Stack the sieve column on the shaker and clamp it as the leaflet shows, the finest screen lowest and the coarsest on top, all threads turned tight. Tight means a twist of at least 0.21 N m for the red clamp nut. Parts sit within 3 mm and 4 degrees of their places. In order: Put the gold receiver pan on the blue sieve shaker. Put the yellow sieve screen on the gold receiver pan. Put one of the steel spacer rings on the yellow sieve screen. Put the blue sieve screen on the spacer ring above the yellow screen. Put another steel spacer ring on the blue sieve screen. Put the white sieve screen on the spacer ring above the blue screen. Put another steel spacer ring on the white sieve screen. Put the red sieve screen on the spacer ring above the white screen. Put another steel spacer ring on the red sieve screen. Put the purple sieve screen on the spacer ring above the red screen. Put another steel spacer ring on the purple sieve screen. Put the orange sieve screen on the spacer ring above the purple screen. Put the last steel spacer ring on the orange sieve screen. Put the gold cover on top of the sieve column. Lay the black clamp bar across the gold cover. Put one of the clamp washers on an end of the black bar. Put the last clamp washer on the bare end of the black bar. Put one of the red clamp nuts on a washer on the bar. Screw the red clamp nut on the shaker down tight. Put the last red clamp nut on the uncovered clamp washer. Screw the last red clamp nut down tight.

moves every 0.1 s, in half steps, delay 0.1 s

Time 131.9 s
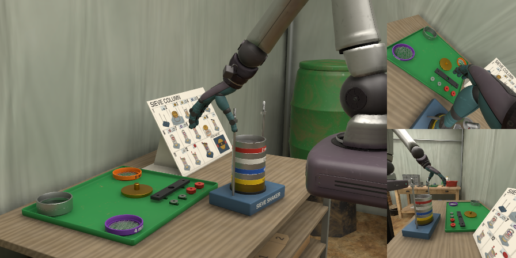C513 R510576574503600501409503542096t515482620i521612621m504613622r488613619l472610598e576457523

R397574445498470504500
R399578445498470504500
R402580446498470504500
R403580447500470503500
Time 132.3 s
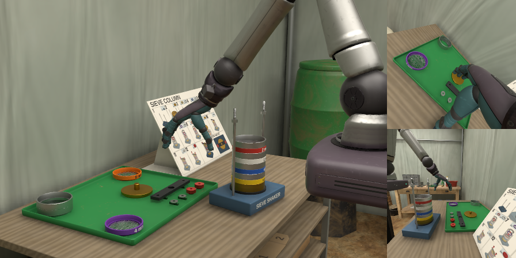C513 R491590564502600501403502523096t515482620i521612621m504613622r488613619l472610598e565468544

R403580447500470503500e446598605
R403582447500470503500e430598577
R405586446498470504500e418598554
R406588448498470504500e410596530
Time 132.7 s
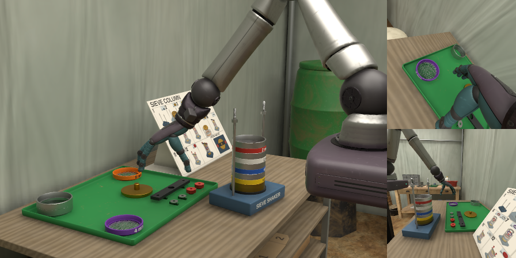C513 R476603556501600501400501507096t515482620i521612621m504613622r488613619l472610598e555483557

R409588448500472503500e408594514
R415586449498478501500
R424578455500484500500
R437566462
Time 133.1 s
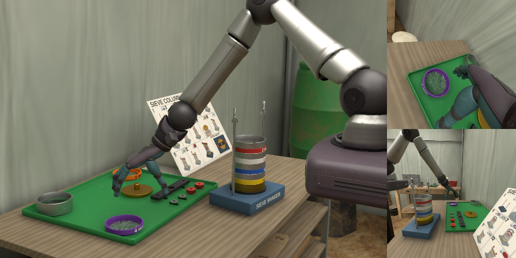C513 R461617548501600500400501492096t515482620i521612621m504613622r488613619l472610598e540496557

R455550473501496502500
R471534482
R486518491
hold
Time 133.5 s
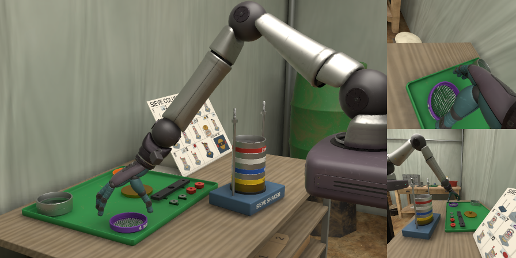C513 R453625543500600500401500490096t515482620i521612621m504613622r488613619l472610598e534504556

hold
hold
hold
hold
